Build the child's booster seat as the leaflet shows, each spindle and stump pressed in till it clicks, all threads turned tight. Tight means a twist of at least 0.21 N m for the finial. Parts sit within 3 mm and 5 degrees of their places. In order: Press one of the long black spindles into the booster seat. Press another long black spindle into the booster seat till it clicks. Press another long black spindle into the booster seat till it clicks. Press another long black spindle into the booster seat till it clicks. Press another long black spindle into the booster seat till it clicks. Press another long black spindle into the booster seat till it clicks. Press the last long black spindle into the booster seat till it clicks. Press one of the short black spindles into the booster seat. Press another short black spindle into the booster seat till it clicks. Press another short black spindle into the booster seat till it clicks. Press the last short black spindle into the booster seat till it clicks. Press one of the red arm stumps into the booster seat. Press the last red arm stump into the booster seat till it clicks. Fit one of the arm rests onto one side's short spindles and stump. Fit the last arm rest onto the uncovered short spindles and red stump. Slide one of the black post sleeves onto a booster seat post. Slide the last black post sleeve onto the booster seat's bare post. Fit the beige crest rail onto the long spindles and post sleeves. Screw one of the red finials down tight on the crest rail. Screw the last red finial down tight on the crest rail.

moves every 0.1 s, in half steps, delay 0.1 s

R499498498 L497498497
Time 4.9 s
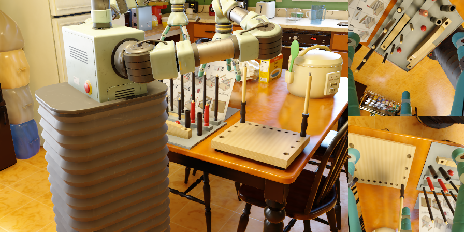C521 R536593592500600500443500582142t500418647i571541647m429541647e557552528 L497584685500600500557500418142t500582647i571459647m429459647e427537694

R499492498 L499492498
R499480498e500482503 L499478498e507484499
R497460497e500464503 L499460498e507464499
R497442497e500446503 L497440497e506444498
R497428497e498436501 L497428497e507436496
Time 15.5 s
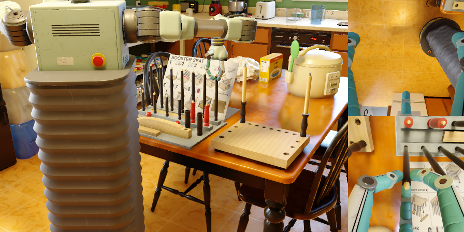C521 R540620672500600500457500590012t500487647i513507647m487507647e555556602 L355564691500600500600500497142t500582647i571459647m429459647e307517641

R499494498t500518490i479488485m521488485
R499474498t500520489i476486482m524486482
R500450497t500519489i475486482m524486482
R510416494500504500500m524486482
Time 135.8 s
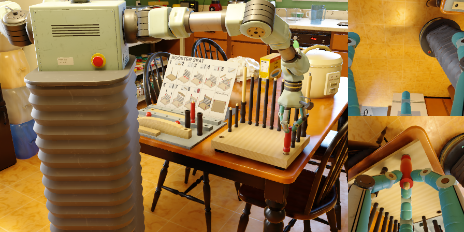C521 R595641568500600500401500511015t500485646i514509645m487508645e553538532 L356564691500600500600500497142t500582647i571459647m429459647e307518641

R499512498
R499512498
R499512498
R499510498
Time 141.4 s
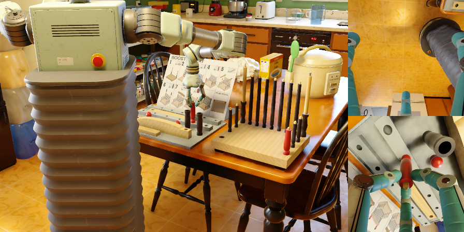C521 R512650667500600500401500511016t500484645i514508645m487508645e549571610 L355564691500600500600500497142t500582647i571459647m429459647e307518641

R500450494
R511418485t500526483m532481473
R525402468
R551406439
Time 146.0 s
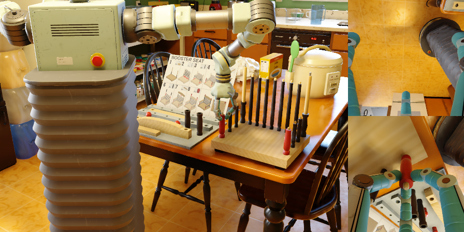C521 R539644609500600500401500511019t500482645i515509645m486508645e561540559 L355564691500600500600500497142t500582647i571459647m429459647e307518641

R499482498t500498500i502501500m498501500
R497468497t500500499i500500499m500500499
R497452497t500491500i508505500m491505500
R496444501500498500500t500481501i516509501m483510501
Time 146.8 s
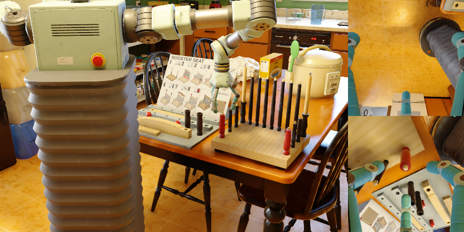C521 R537633611501600500400501509082t500450647i542524647m458524647e560536556 L355564691500600500600500497142t500582647i571459647m429459647e307517641

R448496578496488498500t500472500i525514500m476514500
R445504583496488498500t500484500m483510499
R445510583496488498500t500492500m491505499
R445512583497488497500t500496499
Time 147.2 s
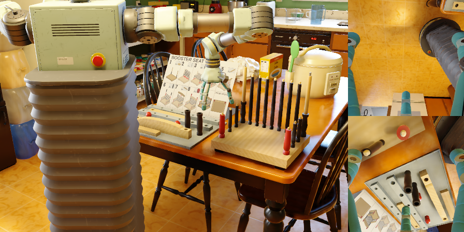C521 R530632624502600498400502502142t500420647i570540647m431540647e562544568 L356564691500600500600500497142t500582647i571459647m429459647e307517641

R443516582497486497500t500498500
R443516582497486497500
R443518582497486497500t500501500
R443520582497488497500
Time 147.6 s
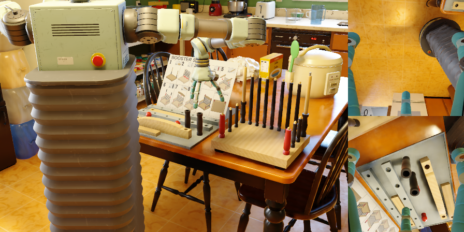C521 R521635638503600496400503494142t500417647i571541647m429541646e560555585 L355564691500600500600500497142t500582647i571459647m429459647e307517641

R443520582497488497500
R445520580497488497500e457540604
R445520580497488497500
R445520580497486497500
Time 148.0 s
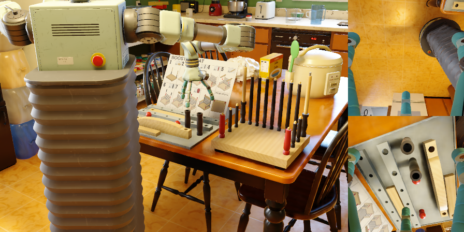C521 R512639652505600494401504487142t500418647i571541647m429541646e555564601 L355564691500600500600500497142t500582647i571459647m429459647e307517641

R445520580497486497500
R445520580497486497500
R445520580497488497500
R446522582497488497500
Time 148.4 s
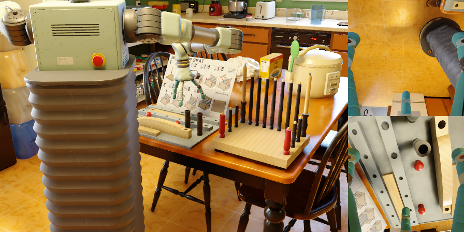C521 R502644667507599492402505479142t500418647i571541647m429541646e543570620 L355564691500600500600500497142t500582647i571459647m429459647e307517641

R446522582499488498500
R445522580500488497500
R445522580500488497500
R446524579499486496500
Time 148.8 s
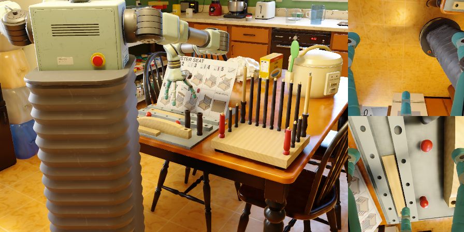C521 R494647679509599491404506473142t500418647i571541647m429541646e535572630 L355564691500600500600500497142t500582647i571459647m429459647e307517641

R446528579497486497500
R448532578497486497500
R448536575499488496500
R453540571499488496500
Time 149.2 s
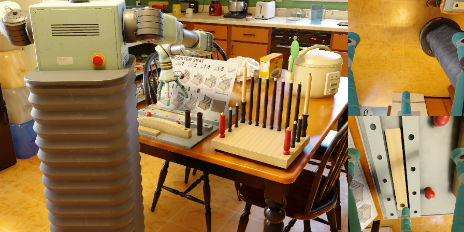C521 R485652693511599490406507465142t500418647i571541647m429541646e520575642 L355564691500600500600500497142t500582647i571459647m429459647e307517641

R458546559500488497500
R469548547500490497500
R481546527
R492538512502496499500
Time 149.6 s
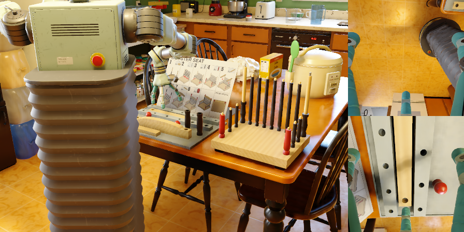C521 R479660703514599490409508460142t500418647i571541647m429541646e504579649 L355564691500600500600500497142t500582647i571459647m429459647e307517641

hold
R500510497
hold
hold
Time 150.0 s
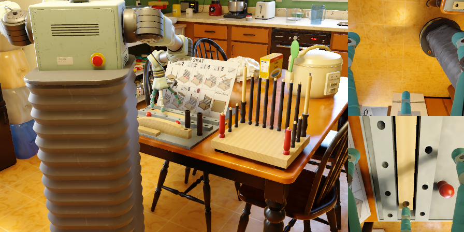C521 R478665704514598490409509458142t500418647i571541647m429541646e499582650 L355564691500600500600500497142t500582647i571459647m429459647e307517641

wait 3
R502496496
R503496495
hold
hold
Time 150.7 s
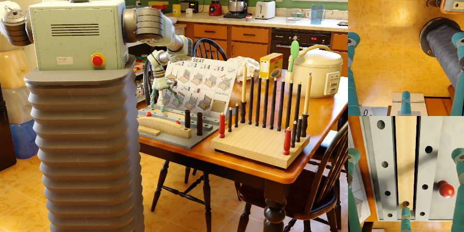C521 R478665704514599490409509458142t500418647i571541647m429541646e500582650 L355564691500600500600500497142t500582647i571459647m429459647e307517641

hold
hold
R502506496
R502516496
R502524496
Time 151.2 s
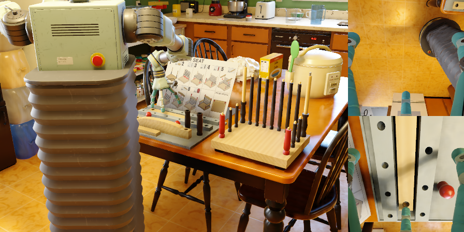C521 R478665704514599490409509458142t500418647i571541647m429541646e500582650 L355564691500600500600500497142t500582647i571459647m429459647e307517641

R500524497
R500522497
R500518497
R500512497
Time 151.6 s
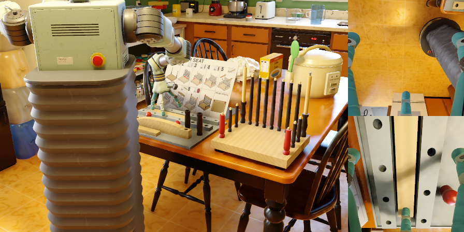C521 R478670704514599490409509458142t500418647i571541647m429541646e497584649 L355564691500600500600500497142t500582647i571459647m429459647e307517641

R502506496
R508502491
R516500484
R532498473
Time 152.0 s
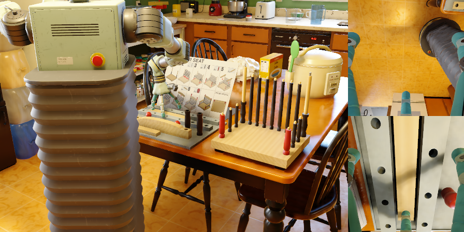C521 R479671704514599490410509458142t500418647i571541647m429541646e496585649 L355564691500600500600500497142t500582647i571459647m429459647e307517641

R549498462
R565496450
R577496443m501500501
R582496439
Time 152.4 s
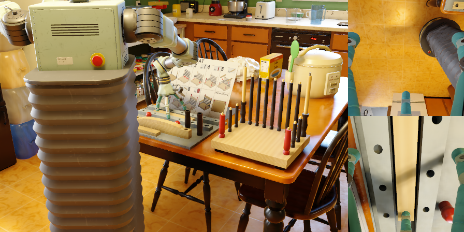C521 R487671698514599490410509458142t500418647i571541647m428541646e506585646 L355564691500600500600500497142t500582647i571459647m429459647e307517641

R582498439
R577498443m502499501
R567498449
R552496462
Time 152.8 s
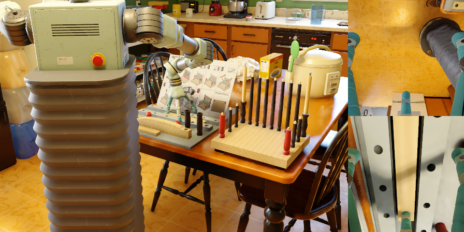C521 R500671688514599491410509458142t500418647i571541647m429541647e520584637 L355564691500600500600500497142t500582647i571459647m429459647e307517641

R534496472499500498500
R518494485495500494500
R505488493491500489500
R494482502485500479500m501499500
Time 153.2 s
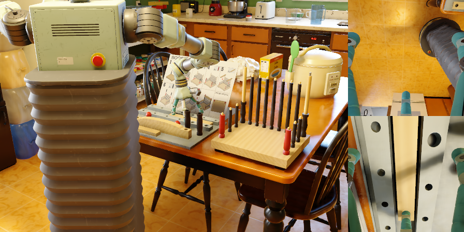C521 R506671684516598488410510458142t500418647i571541647m429541647e526583634 L355564691500600500600500497142t500582647i571459647m429459647e307517641

R488476505480500473500
R485470507476500465500
R484470509473500462500m499500500
R482470510473500462500
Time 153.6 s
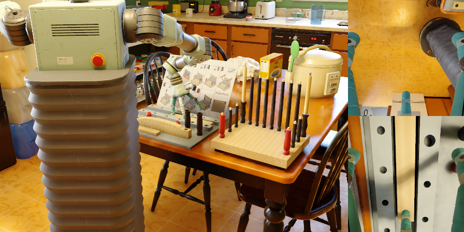C521 R505667685530593478412518457142t500418647i571541647m430540647e519581640 L355564691500600500600500497142t500582647i571459647m429459647e307517641

R485474510475500464500
R488480507480500473500
R491484505486500480500
R496488501
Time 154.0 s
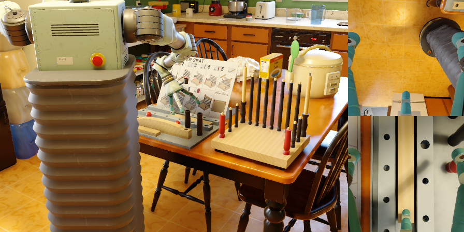C521 R503663687546582467416528454142t500418647i571541647m429541647e503579650 L355564691500600500600500497142t500582647i571459647m429459647e307517641

R497486497m500500499
R500478497
R500468494
R502462496
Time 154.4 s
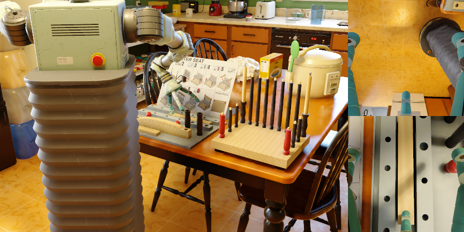C521 R502661687548580465417530453142t500418647i571541647m427542645e499578651 L355564691500600500600500497142t500582647i571459647m429459647e307517641

R502462496499500498500m503498502
R500466497m504498502
R499474498
R500484497m505497502
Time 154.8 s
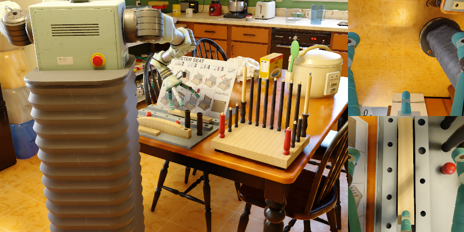C521 R502655687549580465417530453142t500418647i571541647m427542646e502574652 L355564691500600500600500497142t500582647i571459647m429459647e307517641

Rm505497502
hold
hold
Rm504498502
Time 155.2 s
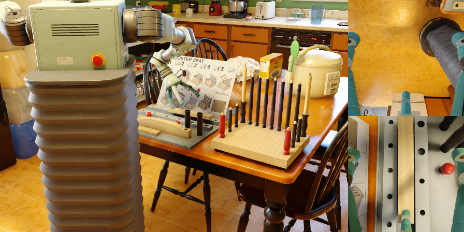C521 R502654687549580465417530453142t500418647i571541647m429541646e502573652 L355564691500600500600500497142t500582647i571459647m429459647e307517641

R499496496
R493496485
R484496472m503498501
R476496460
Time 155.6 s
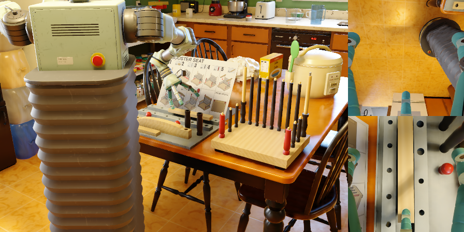C521 R502654686549580465417530453142t500418647i571541647m430541647e503573652 L355564691500600500600500497142t500582647i571459647m429459647e307517641

R473498455
R475502461
R481510469500500500500
R490516482
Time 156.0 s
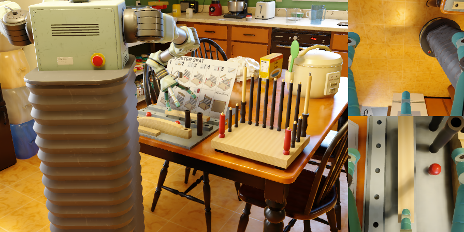C521 R497655680549580465417530453142t500418647i571541647m430541647e506573651 L355564691500600500600500497142t500582647i571459647m429459647e307517641

R495520491m502499500
R500518494504500505500
R505514493506500510500
R511514488514500520500m501499501
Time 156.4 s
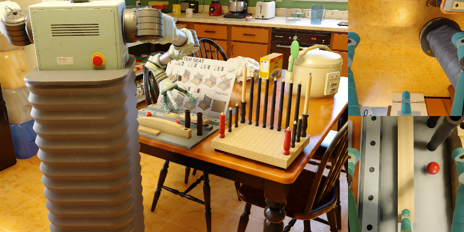C521 R497658678547581466417529453142t500418647i571541647m431540647e507575649 L355564691500600500600500497142t500582647i571459647m429459647e307517641

R515518487519500526500
R518522485524500532500
R518526485525500536500m501500500
R517526486527500538500
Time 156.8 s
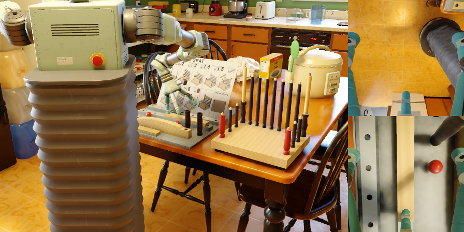C521 R498661677535590475413522456142t500418647i571541647m430540647e516576644 L355564691500600500600500497142t500582647i571459647m429459647e307517641

R515524487524500535500m501500500
R511518491520500527500m500501500
R508510494514500520500
R503498497
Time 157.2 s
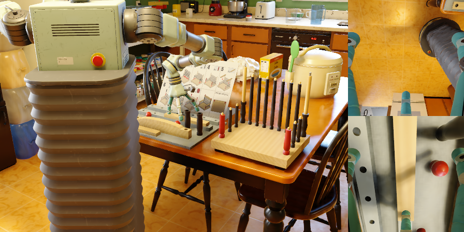C521 R500666676518598488410511458142t500418647i571541647m430541647e529580632 L355564691500600500600500497142t500582647i571459647m429459647e307517641

R500486497m499500500
R499472498
R499462498t500504500i497499500m503498500
R500460497501498502500t500512500i490495500m510494500
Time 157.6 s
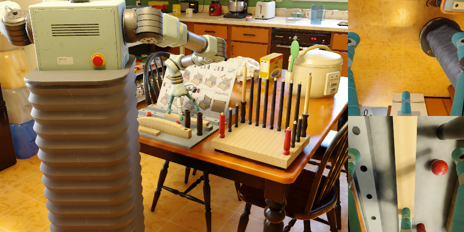C521 R500664676514598490410509458142t500418647i571541647m429541647e532580630 L355564691500600500600500497142t500582647i571459647m429459647e307517641

R500462497501494502500t500512500
R500460497503490503500t500510500i492495499m509495499
R500454497503488503500t500506500i492495499m509495499
R500448497503486503500t500505500i491495500m510494500
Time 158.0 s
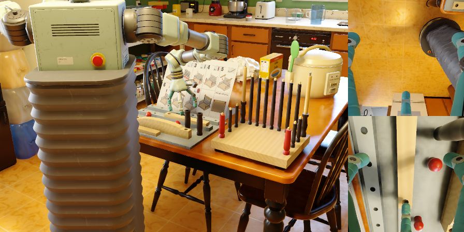C521 R500658676514599491411508455120t500432647i559534647m441534647e534576629 L355564691500600500600500497142t500582647i571459647m429459647e307517641

R500442497503484503500t500505500i490494500m510494500
R500436497502482506500t500506500i490494500m511494500
R500434494502482506500t500507500i490494500m510494500
R500436494502484506500t500508500i490494500m510494500
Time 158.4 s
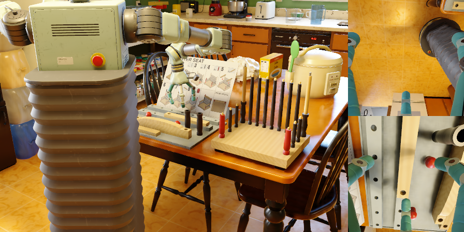C521 R500649676512599494415507447097t500439647i547527647m454527647e537571628 L355564691500600500600500497142t500582647i571459647m429459647e307517641

R502442496503486503500t500508500i490494500m510494500
R503450495501486504500t500508500i490494500m509495500
R503458495501488504500t500508500i496498500m504498500
R504474492500490503500t500510500i496498500m503498500
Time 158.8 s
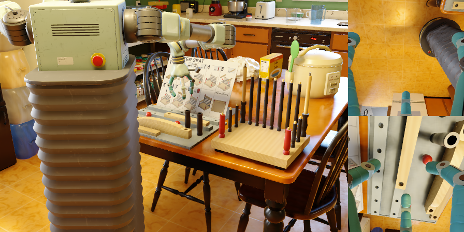C521 R501639675510599496420506440072t500449647i536521647m465520647e540566626 L355564691500600500600500497142t500582647i571459647m429459647e307517641

R504488492501492502500t500511500
R504506489501492502500t500506499i489494498m511494498
R507522489503492503500t500502500i499499500m501499500
R504536489501488504500t500502500m499501500
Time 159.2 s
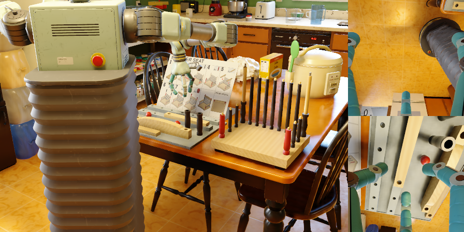C521 R501638674509600497423505436056t500460647i530517646m471517646e542564624 L355564691500600500600500497142t500582647i571459647m429459647e307517641

R505544490501486504500
R505552490501484504500
R505556490502484506500
R507560489502482506500
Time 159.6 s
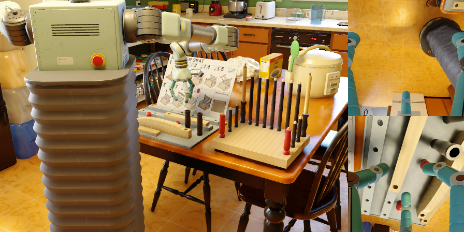C521 R502647673506600498429503430060t500462647i533519647m468519646e543568622 L355564691500600500600500497142t500582647i571459647m429459647e307517641

R504560489502482506500
R505558490502482506500
R504554492502484506500
R504546492501486504500
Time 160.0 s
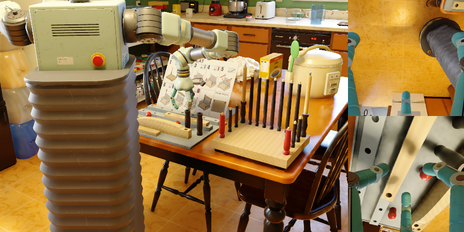C521 R503656671503600500436501423060t500462647i533519647m467519646e543572620 L355564691500600500600500497142t500582647i571459647m429459647e307517641

R502538493501488504500
R500528494
R502520496501494502500
R500512497501496502500
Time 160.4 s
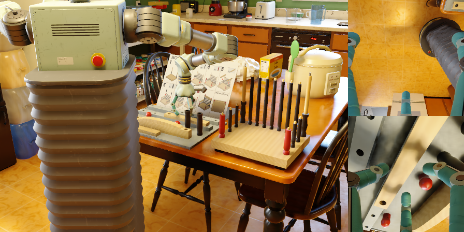C521 R504663671501600500441500420060t500462647i533519647m467519646e542576619 L355564691500600500600500497142t500582647i571459647m429459647e307517641

hold
hold
hold
R500514497500498500500
R499532496t500505500i496498500m503498500
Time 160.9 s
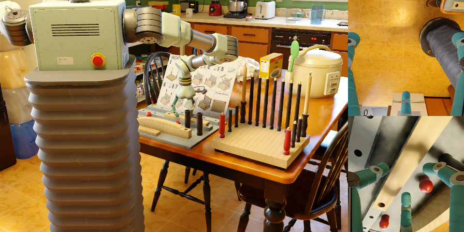C521 R504664671500600500442500419060t500462647i533519647m467519646e542577618 L355564691500600500600500497142t500582647i571459647m429459647e307517641

R499536496t500512500i489494500m510494500
R497526497500498500500t500512500i489494500
Rt500503500i489494500m510494500
Rt500507498i494495497m505496498
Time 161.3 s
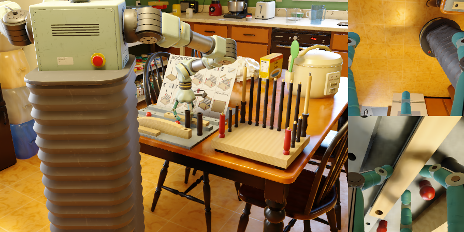C521 R504669671500600500443500418044t500470648i525516647m475516647e541579619 L355564691500600500600500497142t500582647i571459647m429459647e307517641

Rt500519492i482486490m517487491
Rt500531485i471480480m528481481
Rt500534482i471478478m529479479
R499494498t500535481i481478483m519479484
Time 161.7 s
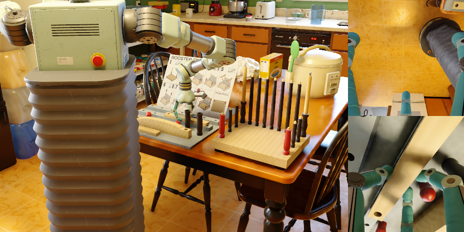C521 R504670671500600500443500418030t500470647i513514643m486514643e541580619 L355564691500600500600500497142t500582647i571459647m429459647e307517641

R499480498t500533483i491478489m509479490
R499462498i493477490m507478491
R502448499i494476490m506477491
R500446497
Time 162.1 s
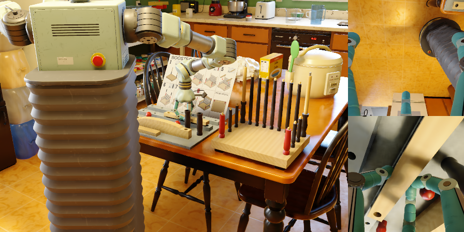C521 R503668671500600500443500418024t500470647i506514640m493514640e541579619 L355564691500600500600500497142t500582647i571459647m429459647e307517641

R502460499t500533482i496475490m504476491
hold
R499490498t500533484i484481485m515482486
hold
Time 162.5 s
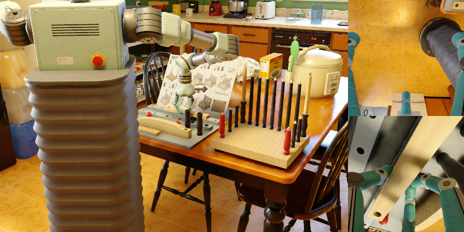C521 R504661671500600500443500418024t500469647i507512641m493512640e543575618 L355564691500600500600500497142t500582647i571459647m429459647e307517641

hold
hold
R502474496502508499500
R507448489502516499500
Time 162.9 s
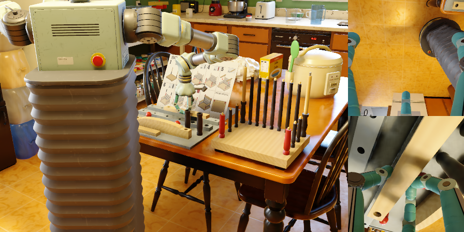C521 R504661671500600500443500418024t500470647i505513640m494513640e543575618 L355564691500600500600500497142t500582647i571459647m429459647e307517641

R521410475502528499500
R537388453502536499500
R557380431502542499500
R573384413502546499500
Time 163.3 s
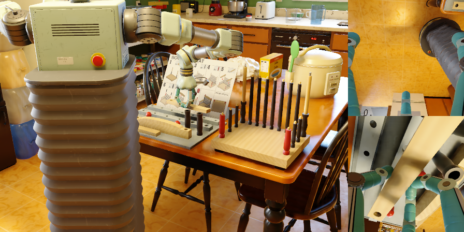C521 R506650668501600501433501426024t500470647i505513640m494513640e548569614 L355564691500600500600500497142t500582647i571459647m429459647e307517641

R585398397499548498500
R593408390499550498500
R596420385499550498500
R599428382500550497500
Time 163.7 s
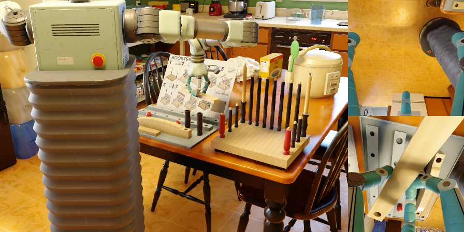C521 R522631650502600501414502449024t500470647i505513640m494513640e559554589 L355564691500600500600500497142t500582647i571459647m429459647e307517641

R601432381500548497500
R603434380500548497500
R603434380500548497500e491438353
R601434381500550497500e481448354
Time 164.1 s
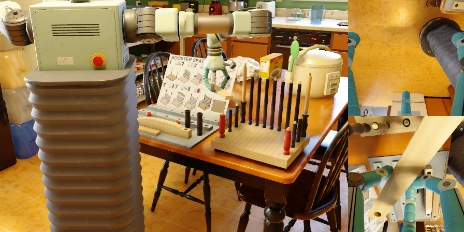C521 R537621633503600501404504472024t500470647i505514640m494514640e562545569 L356564691500600500600500497142t500582647i571459647m429459647e307517641

R605434385500550497500e472454364
R611434393499550498500e467454384
R621434401499548498500e466458403
R628434413499548498500e469466426
